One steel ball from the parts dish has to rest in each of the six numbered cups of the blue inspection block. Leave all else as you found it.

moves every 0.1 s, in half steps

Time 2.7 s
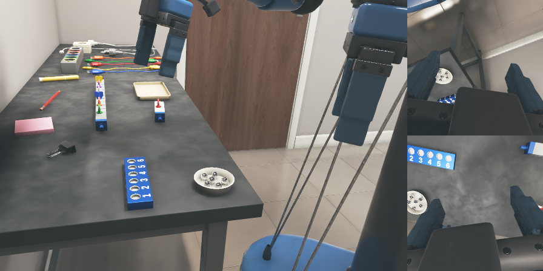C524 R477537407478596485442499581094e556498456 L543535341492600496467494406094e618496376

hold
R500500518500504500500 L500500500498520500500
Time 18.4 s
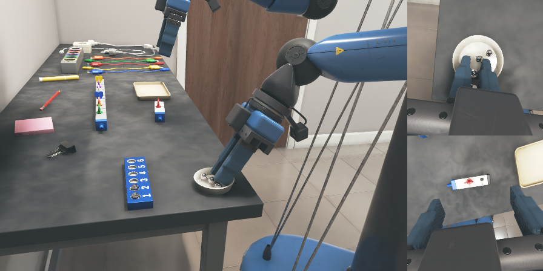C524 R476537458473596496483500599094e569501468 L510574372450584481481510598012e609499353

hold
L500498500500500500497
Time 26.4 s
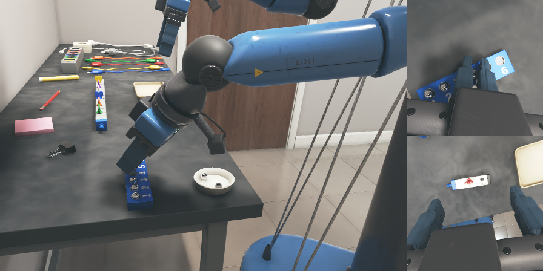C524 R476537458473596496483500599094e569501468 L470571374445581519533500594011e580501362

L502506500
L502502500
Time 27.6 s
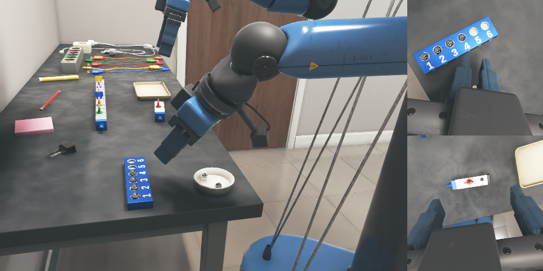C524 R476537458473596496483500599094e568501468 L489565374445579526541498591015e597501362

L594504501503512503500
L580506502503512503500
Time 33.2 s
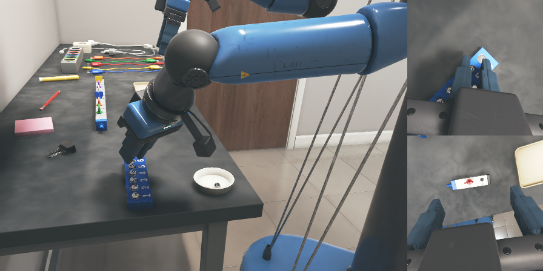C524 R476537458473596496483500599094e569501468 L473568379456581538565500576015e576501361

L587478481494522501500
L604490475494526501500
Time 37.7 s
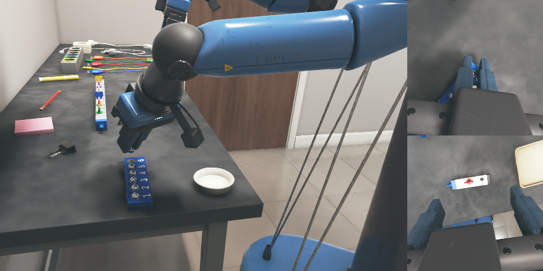C524 R476537458473596496483500599094e569501468 L468567386458581541570500572011e570500362

hold
L500512498
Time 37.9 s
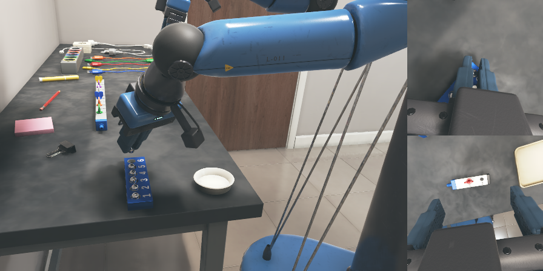C524 R476537458473596496483500599094e569501468 L468567386458581541570500572011e571500362

L500522498
L500522500
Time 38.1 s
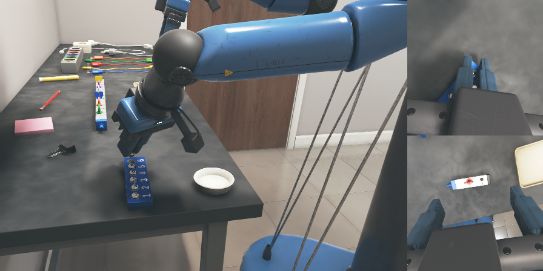C524 R476537458473596496483500599094e569501468 L468570386458581541570500572011e570500362

L500514500500500500504
L500506500
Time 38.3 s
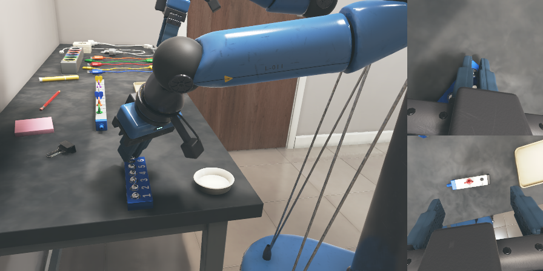C524 R476537458473596496483500599094e569501468 L468572386458581542570500572011e569500362

hold
hold
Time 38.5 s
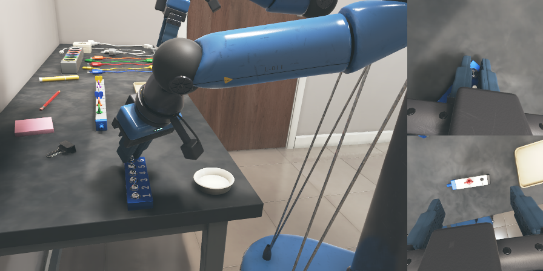C524 R476537458473596496483500599094e569501468 L468572386458581541570500572015e569500362

hold
hold
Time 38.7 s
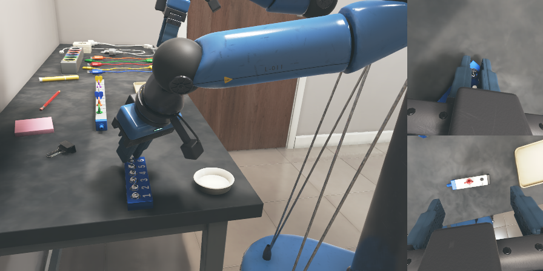C524 R476537458473596496483500599094e569501468 L468572386458581541570500572015e569500362

L500488500
L502474499500500500540
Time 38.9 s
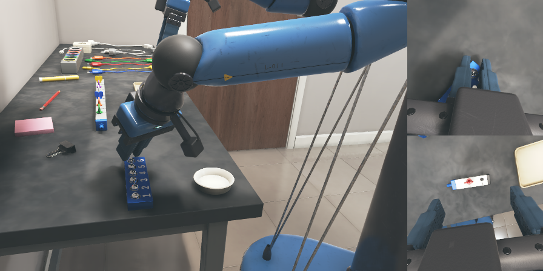C524 R476537458473596496483500599094e569501468 L468571386458581542570500572015e569500362

L505456495500500502540
L511442490500500500540
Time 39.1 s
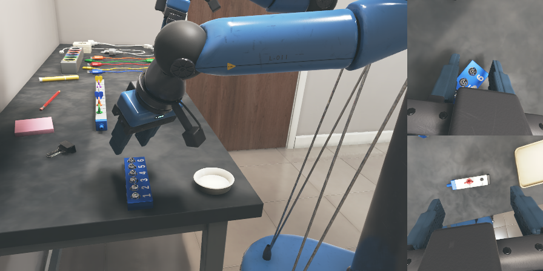C524 R476537458473596496483500599094e569501468 L469566385457580541570500572043e572500362

L521432482500500500540
L529426472500500500537
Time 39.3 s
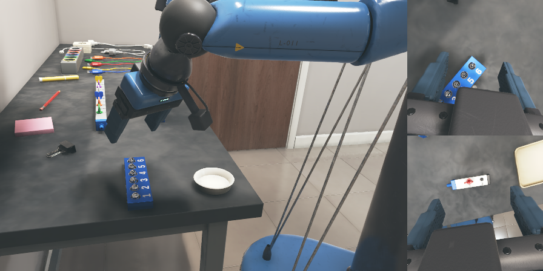C524 R476537458473596496483500599094e569501468 L472557383457581541570500572079e575501361

L537428465
L539436464
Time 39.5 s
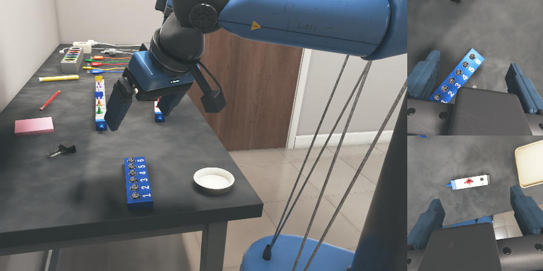C524 R476537458473596496483500599094e569501468 L475551380457581541570500572094e579501361

L534454469
L524468477
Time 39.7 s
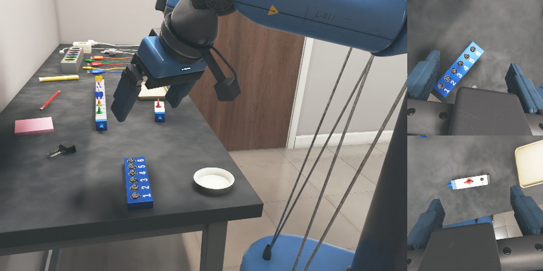C524 R476537458473596496483500599094e569501468 L479545376457581541570500572094e583502361

L511484488
hold
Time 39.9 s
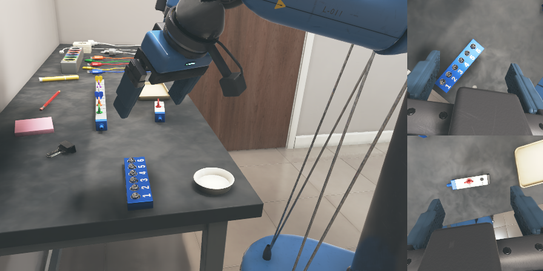C524 R476537458473596496483500599094e569501468 L480543374457581541570500572094e584502361

hold
hold
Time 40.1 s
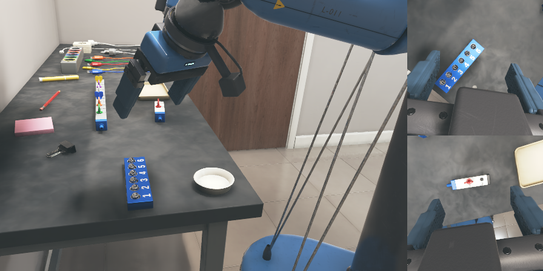C524 R476537458473596496483500599094e569501468 L480543374458581541570500572094e584502361

hold
hold
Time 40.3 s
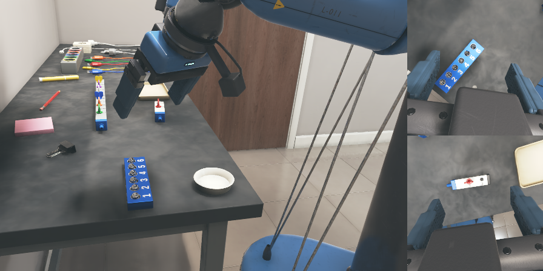C524 R476537458473596496483500599094e569501468 L480543374458581541570500572094e584502361

hold
hold
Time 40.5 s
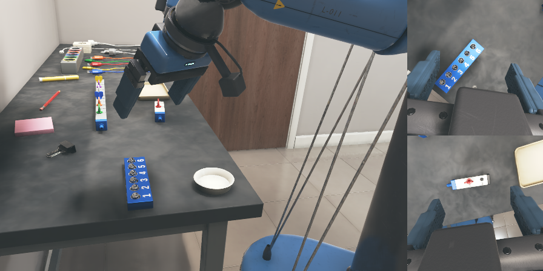C524 R476537458473596496483500599094e569501468 L480543374458581541570500572094e584502361

hold
hold
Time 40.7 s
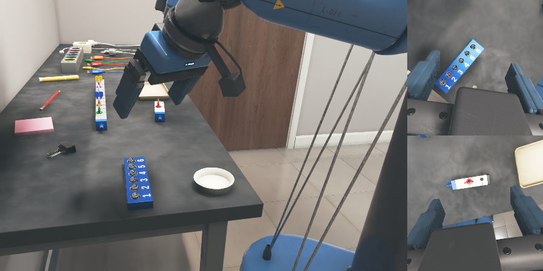C524 R476537458473596496483500599094e569501468 L480543374458581541570500572094e584502361

done
